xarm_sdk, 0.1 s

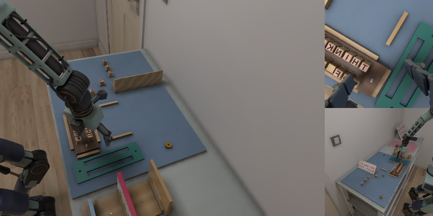R 410 -145 85, 12 13 -98, 71 -70 -1, 102. Base. Camera 351 -670 781, 37 59 -72, 90 -42 11
arm.set_servo_cartesian([410.5, -144.6, 85.2, -179.7, -10.2, 45.3])
arm.set_gripper_position(631)
base.move(0.0, 0.0, 0.0)

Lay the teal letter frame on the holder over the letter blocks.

arm.set_servo_cartesian([430.2, -173.6, 78.8, -179.8, -5.7, 27.5])
base.move(0.0, 0.1, 0.0)
